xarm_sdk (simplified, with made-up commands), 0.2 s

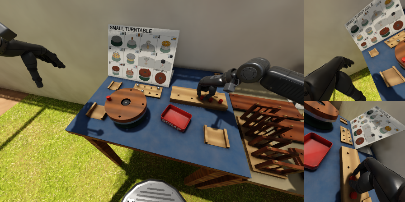R 557 -196 54, 0 0 -100, 67 74 0, 4, tips 15 33 124, 16 57 125, 7 45 63, -10 43 56, -22 41 51. L 463 418 222, 0 0 -100, -100 0 0, 96, tips 15 12 123, 21 -106 124, 4 -106 125, -13 -107 122, -28 -104 102. Base. Head 6 40. Camera 156 9 465, 65 7 -76, 10 -100 -2
right.set_servo_cartesian([557.3, -196.5, 54.0, 180.0, 0.0, 138.2])
right.set_gripper_position(34)
right.move_thumb(15.2, 32.5, 123.9)
right.move_index(15.9, 57.4, 125.3)
right.move_middle(6.7, 45.3, 62.6)
right.move_ring(-10.1, 42.6, 56.1)
right.move_little(-21.7, 41.5, 51.1)
left.set_servo_cartesian([463.5, 417.9, 221.7, 179.8, -0.1, -89.9])
left.set_gripper_position(850)
left.move_thumb(15.0, 12.0, 123.1)
left.move_index(21.1, -105.7, 124.2)
left.move_middle(4.0, -106.2, 125.3)
left.move_ring(-12.6, -106.9, 121.5)
left.move_little(-28.2, -104.4, 102.2)
base.move(0.0, 0.0, 0.0)
head.move(5.7, 40.2)

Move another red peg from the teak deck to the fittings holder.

right.set_servo_cartesian([557.2, -196.8, 49.7, 180.0, 0.0, 138.2])
right.set_gripper_position(0)
right.move_thumb(20.4, 65.6, 108.9)
right.move_index(22.6, 24.8, 107.4)
right.move_middle(6.6, 44.8, 62.8)
right.move_ring(-10.2, 42.9, 56.0)
right.move_little(-21.3, 41.2, 51.4)
left.set_servo_cartesian([463.6, 417.9, 221.7, 179.8, -0.1, -89.9])
